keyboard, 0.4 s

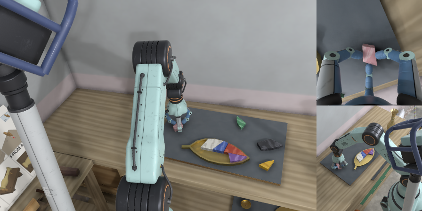R -21 876 945, 1 100 0, -3 0 100, 32, tips 0 -25 133, 21 12 133, -20 11 133. Base. Camera 900, -8 62 78, 99 13 0

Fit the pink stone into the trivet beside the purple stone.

> r3 x15 thumb 0 2 -1 index -3 -2 -2 middle 2 -1 0
